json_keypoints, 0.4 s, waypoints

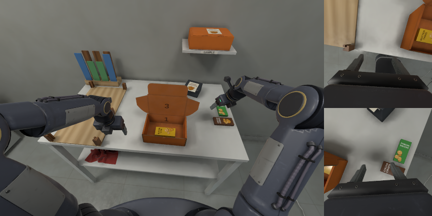R 607 -324 150, 39 15 -91, 35 -94 -1, 72. L 429 225 142, 18 0 -98, -1 -100 0, 84. Base. Head 0 45. Camera 54 0 688, 70 0 -71, 0 -100 0
{"right": {"points": [560.5, -342.5, 258.7, 591.2, -281.1, 150.0, 623.4, -367.6, 149.4]}, "left": {"points": [407.7, 225.6, 260.4, 428.7, 173.2, 142.4, 429.3, 277.4, 142.2]}, "base": [0.0, 0.0, 0.000], "head": [0.000, 0.787]}

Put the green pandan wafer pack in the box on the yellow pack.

{"right": {"points": [631.7, -399.3, 234.7, 682.9, -354.6, 126.2, 682.6, -443.9, 126.0]}, "left": {"points": [407.8, 225.6, 260.2, 428.7, 173.1, 142.2, 429.3, 277.3, 142.0]}, "head": [0.002, 0.787]}
